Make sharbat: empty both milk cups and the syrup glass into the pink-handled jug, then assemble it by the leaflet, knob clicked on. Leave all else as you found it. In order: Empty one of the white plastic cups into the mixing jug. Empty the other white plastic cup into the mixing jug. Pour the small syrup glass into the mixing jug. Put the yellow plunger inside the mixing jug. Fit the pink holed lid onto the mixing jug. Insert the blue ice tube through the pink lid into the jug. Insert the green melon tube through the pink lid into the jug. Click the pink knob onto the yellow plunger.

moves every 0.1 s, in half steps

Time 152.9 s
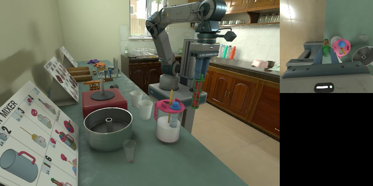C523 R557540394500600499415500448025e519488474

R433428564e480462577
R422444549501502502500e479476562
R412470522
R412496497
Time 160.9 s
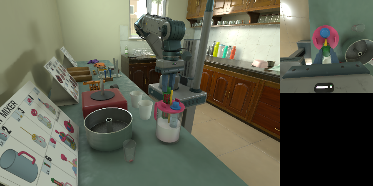C523 R529560397500600499415499448025e503493482

R500554500
R500540500
R501524502
R501512502
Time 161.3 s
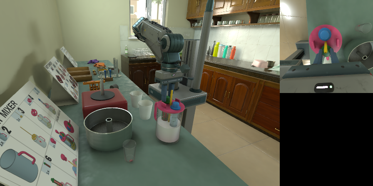C523 R529569397500600499415500448025e501495480

R500504500
hold
hold
hold
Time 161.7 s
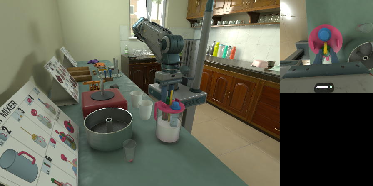C523 R529570397500600499415500448025e501495480

hold
hold
hold
hold
